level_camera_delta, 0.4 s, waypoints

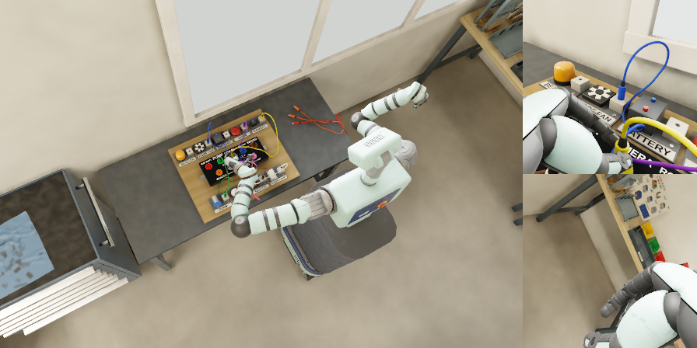R 894 1635 959, 16 97 -20, 79 0 61, 11, tips 13 23 104, 13 55 105, 5 37 62. L -13 1791 736, 9 65 75, 100 -3 -9, 2, tips 13 -29 104, 13 -49 105, 6 -38 52. Base. Camera 2694, 7 94 33, 100 -7 0

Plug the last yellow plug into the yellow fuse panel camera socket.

R500500500500500500500t500500500i499501500m500500500 L497500499500500500498t501491497i501508497m500500500 B500500500
